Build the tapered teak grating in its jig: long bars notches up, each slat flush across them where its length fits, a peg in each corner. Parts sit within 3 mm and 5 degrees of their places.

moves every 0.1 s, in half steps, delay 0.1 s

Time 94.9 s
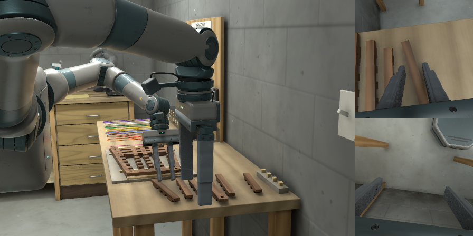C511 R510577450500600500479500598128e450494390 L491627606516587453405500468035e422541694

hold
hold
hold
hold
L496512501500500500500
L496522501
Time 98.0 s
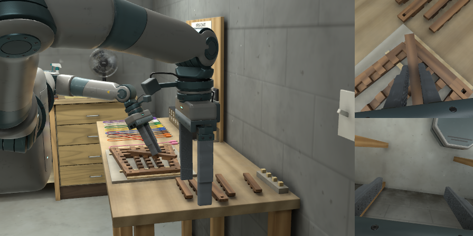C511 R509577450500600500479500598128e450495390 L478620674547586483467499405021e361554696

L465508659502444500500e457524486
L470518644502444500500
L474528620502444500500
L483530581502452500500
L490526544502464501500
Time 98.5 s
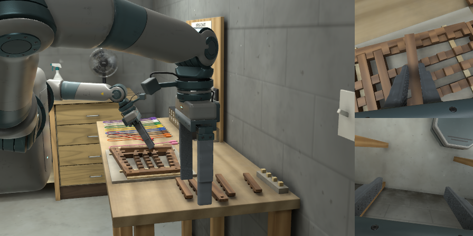C511 R509576450500600500479500598128e450495390 L472623705550586504509499400021e353557694

L496516517
hold
L500500498500498500500
hold
hold
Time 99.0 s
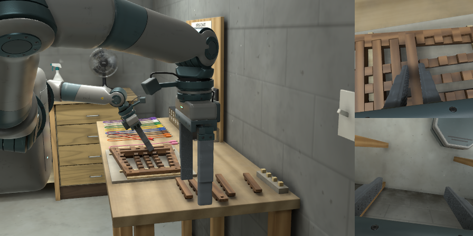C511 R509576450500600500479500598128e450495390 L471626709549587511521500402021e354556694

hold
hold
hold
hold
L499498496
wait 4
L498500499
L500504498
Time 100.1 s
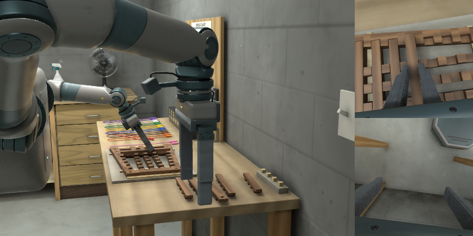C511 R509577450500600500479500598128e450495390 L471626709549587511521500402021e354556694

L500508498
L500510498
L498510500
L498510500
L498508499
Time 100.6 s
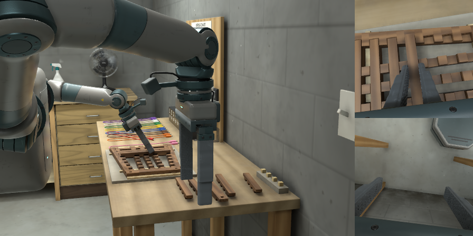C511 R510577450500600500479500598128e450495390 L471629709549587511521500402021e355556695

L498510499
L500510498
L500510498
L498510499
L498508499
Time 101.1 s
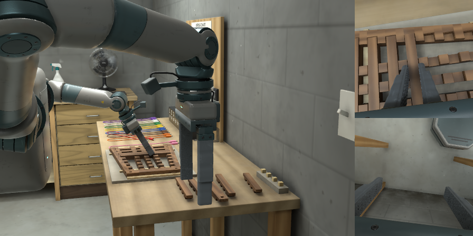C511 R509576450500600500479500598128e450495390 L471631709549587511521500402021e355556695

hold
hold
L498500499
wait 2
L498498499500500500510
L498496499500500500506
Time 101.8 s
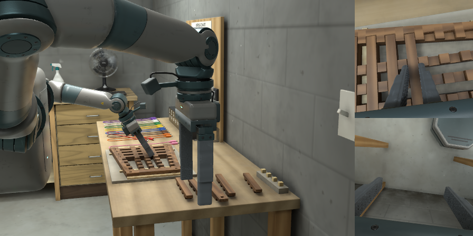C511 R509577450500600500479500598128e450495390 L471632709549586511521500402026e355556695

hold
hold
L500494498
L500492498
L501474498
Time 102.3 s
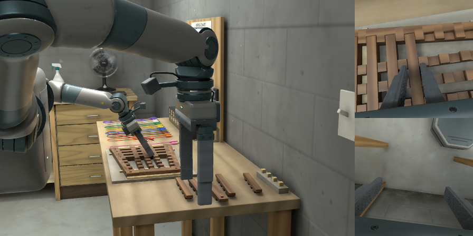C511 R509576450500600500479500598128e450495390 L471632709549586511521500402027e355556695

L506458490500498500507
L527446467500490500500
L553446439500480500500
L578460415500468500500
L591474401500460500500
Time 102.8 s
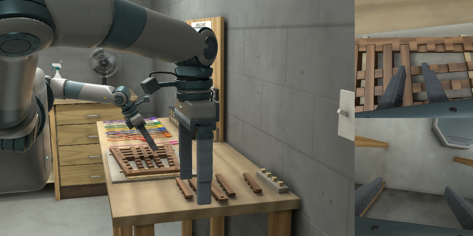C511 R509576450500600500479500598128e450495391 L479622701548586516531500405034e363553697

L595488394500450500500e670442520
L595494392500444500500e699436506
L595496392500440500500
L593496392502440500500
L593494392501440498500
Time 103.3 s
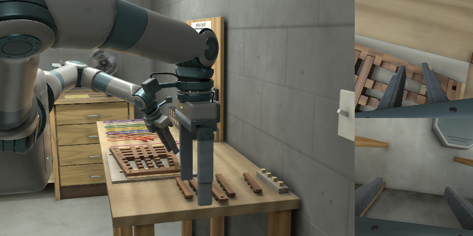C511 R510577450500600500479500598128e450495391 L500621678537587533565501424034e404540698

L592498390500440498500
L592498389500440498500e712478408
L590498389498440500500e698484393
L589498387500442500500e683490380
L589498387500442498500
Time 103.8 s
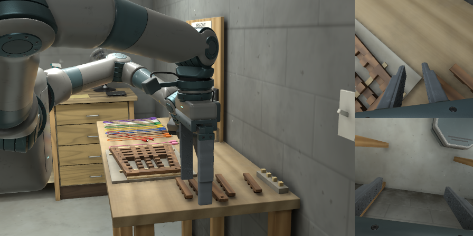C511 R510577450500600500479500598128e450495390 L520621655519587546592501460034e449535679

L591500387500446498500
L588506389500448498500
L575518403500448500500
L557528422500448498500
L533530451500458498500
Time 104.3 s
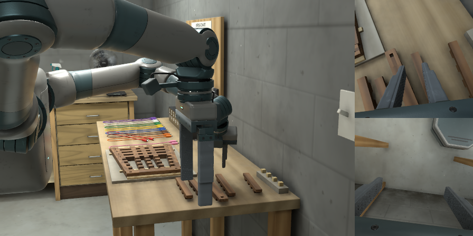C511 R510577449500600500479500598128e450495390 L539624633499586550600501500034e476541651

L517526475500468498500
L502516493
hold
hold
hold
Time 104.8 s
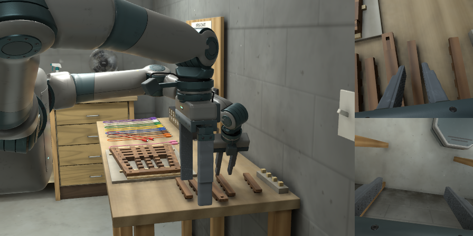C511 R509577450500600500479500598128e450495390 L541628629493587550599500514034e480544645

hold
hold
hold
L497500505
hold
hold
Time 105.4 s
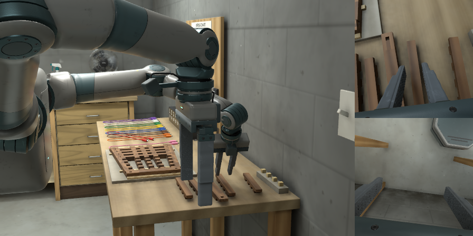C511 R510577449500600500479500598128e450495390 L541628630493587550599500514034e480544645

L499498502
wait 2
L496510501
L496520501
L497528503
L499526502
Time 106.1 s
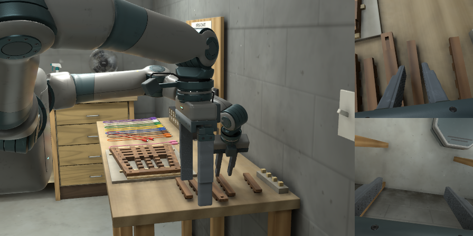C511 R510577449500600500479500598128e450495390 L541630630493587550599500514034e480546645

L499524502
L498520500
L496514501
L498506500500500498466
hold
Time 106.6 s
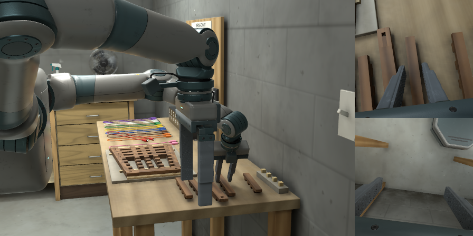C511 R510577449500600500479500598128e450495390 L541635630493586550599500514034e480549645

hold
hold
L499494502
L497478503
L495456503
L482432517e488456519
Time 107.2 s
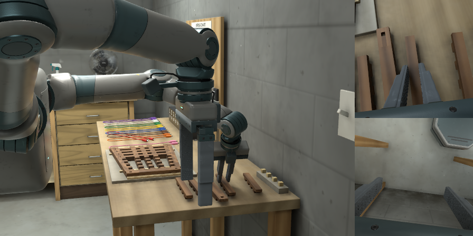C511 R510577449500600500479500598128e450495390 L541633630494587550599499514021e480547646

L464420536500504502500
L440430564500520500500
L420452586500540500500
L407474599500552502500
L402488605500556502500
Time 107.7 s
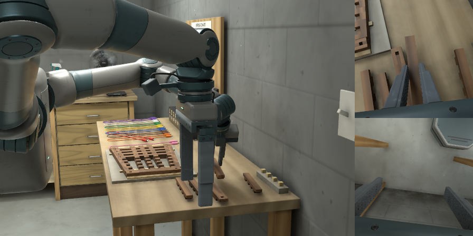C511 R510577449500600500479500598128e450495390 L531620641502586550600499499021e465536664

L400496605500558502500e358484624
L402498603500560502500
L401498601500562502500
L401498599500562502500
L401500599500562500500
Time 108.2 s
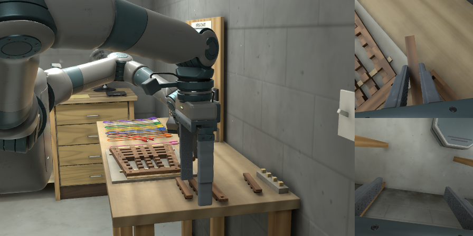C511 R510577450500600500479500598128e450495390 L510619663522586545590500456021e430536690

L399500599500562500500e282534569
L399500599500560500500
L399500597500560500500
L398504595500558500500
L403510592500556500500
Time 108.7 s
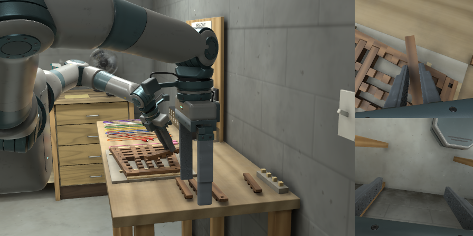C511 R509576450500600500479500598128e450495390 L488619684540587530561500421021e381546700

L418518578502554500500
L438526559502552500500
L463526534502544500500
L481522515502532500500
L493514504502518500500
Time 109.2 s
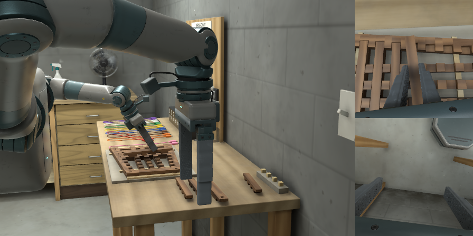C511 R509576450500600500479500598128e450495390 L474624698548586514528500404021e357555695

hold
L498500499500504500500
hold
hold
hold
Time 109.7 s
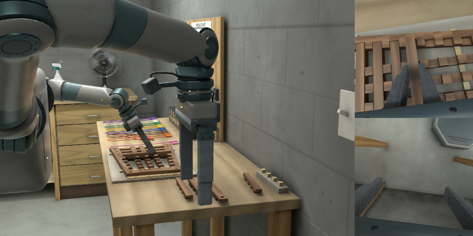C511 R509576450500600500479500598128e450495390 L474626698549586511522500402021e356556695

L498500499
L499504496500502500500
L499508496
L499510496
L498510499
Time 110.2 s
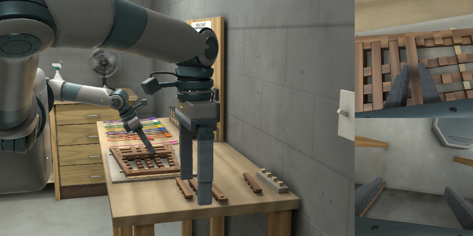C511 R509577450500600500479500598128e450495390 L474627698549586511521500402021e357555695

L498510499
L498510500
L500510498
L498510499
L498510499
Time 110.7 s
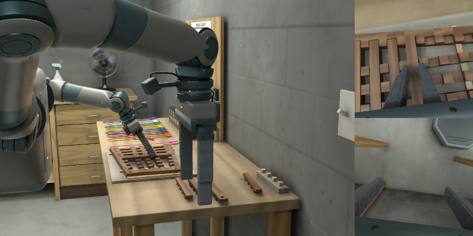C511 R509576450500600500479500598128e450495390 L474630698549586511521500402021e357555695

L498512500
L498510500
L498508499
L498504499
hold
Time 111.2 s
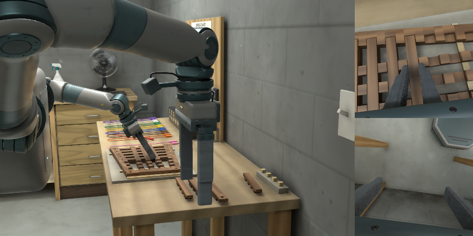C511 R509577450500600500479500598128e450495390 L474632698549586511521500402021e358555696

hold
L498500499500500500510
L498498500500500500506
hold
L500494498
hold
